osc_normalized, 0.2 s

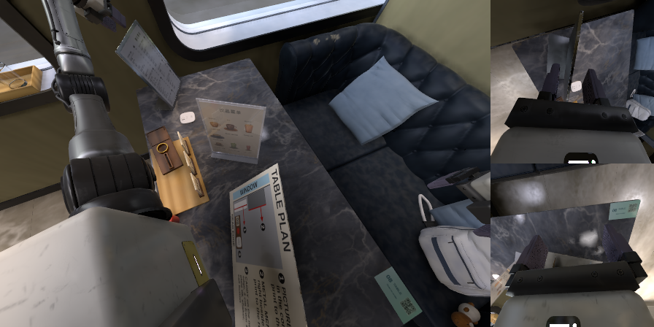R 599 -122 1080, 23 -2 -97, -7 -100 0, 94. L 154 911 1079, 47 21 -86, 79 -53 31, 40. Base. Camera 191 51 1413, 21 35 -91, 86 -51 0

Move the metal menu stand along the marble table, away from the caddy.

[0.000, 0.000, 0.000, 0.000, 0.000, 0.000, -1.00, 0.005, -0.004, -0.015, 0.000, 0.000, 0.000, 0.14, 0.000, 0.000, 0.000]
